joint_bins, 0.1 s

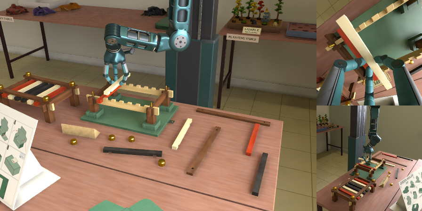R joints 55 -5 111 -41 -105 -97, 175 -255 898, 0 0 -100, 86 51 0, 20, tips 0 -17 150, 20 11 153, -13 8 150. Torso joints 799. Base. Camera 1303 400 1466, -82 -33 -47, -37 93 0

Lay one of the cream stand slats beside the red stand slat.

128 127 125 129 132 131 10 128 128 128 128 128 128 128 128 128 128 128 128 128
